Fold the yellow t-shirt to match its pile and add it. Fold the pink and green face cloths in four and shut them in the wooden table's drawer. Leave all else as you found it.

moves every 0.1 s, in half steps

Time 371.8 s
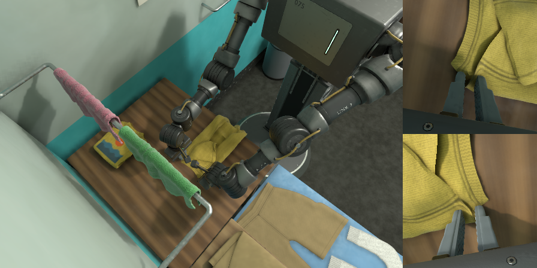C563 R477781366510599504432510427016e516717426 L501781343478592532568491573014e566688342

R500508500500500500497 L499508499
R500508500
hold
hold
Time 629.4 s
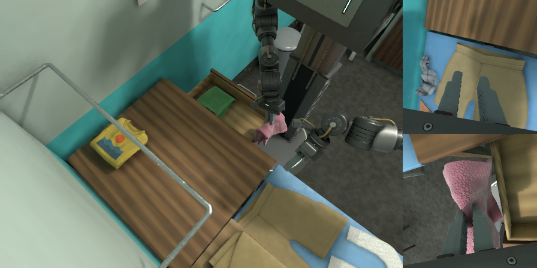C563 R574764397515594468430533564009e569708492 L572725330446576463552564556022e671670320

hold
hold
hold
hold
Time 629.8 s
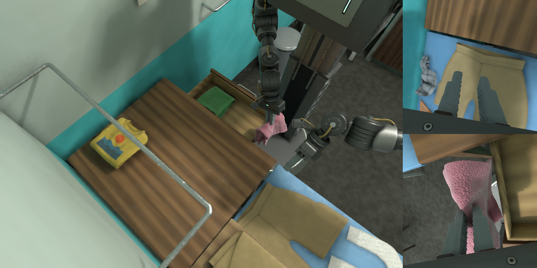C563 R574764397515594468430533564009e569708492 L572725330446576463552564556022e671670320

hold
hold
hold
R488506508497500497500
R478514517496500496500
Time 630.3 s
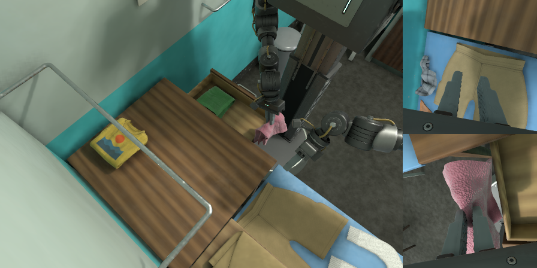C563 R573765398515593468431533564009e570708493 L572725330446576463552564556022e671670320

R476518524495500497500
R478516523495500497500
R475518523496500496500
R475518520496500496500
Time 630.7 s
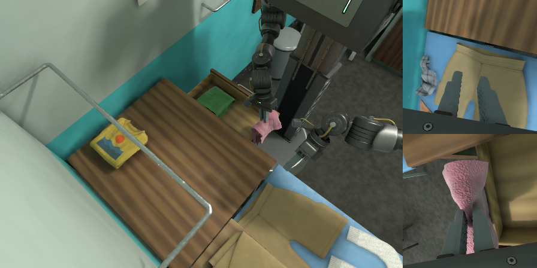C563 R568769403518592465432538563009e578705495 L572725331446576463552564556022e671670320

R476520521497500497500
R476520521496500496500
R475520523496500496500
R475520523496500496500
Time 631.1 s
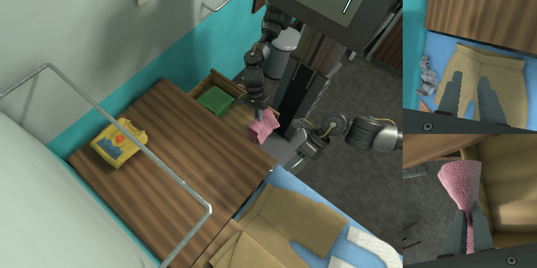C563 R562773407521590462433541561009e582704495 L572725330446576463552564556022e671670320

R476520521497500497500e493504501
R476520521497500497500
R475522523496500496500
R476520521496500496500
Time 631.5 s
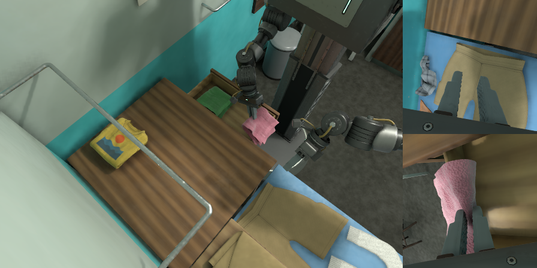C563 R557777412523589460434544560009e580705495 L572725330446576463552564556022e671670320

R476522521497500497500
R476522521497500497500
R476524521497500497500
R475526520497500497500
